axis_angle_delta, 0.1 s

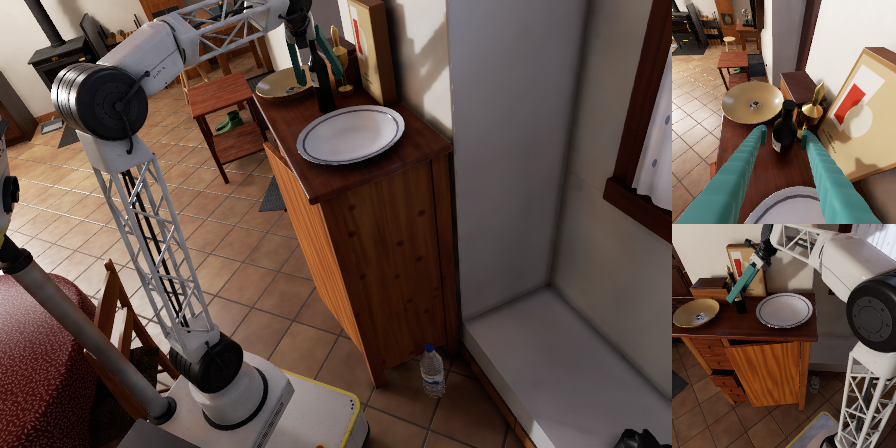R 914 -23 1232, 60 30 -74, 44 -90 0, 91. Camera -309 -806 1800, 62 45 -64, 42 -88 -21

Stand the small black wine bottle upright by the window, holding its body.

position: 0.0 0.0 -2.4; rotation: -0.80 -0.18 -0.57 0.2
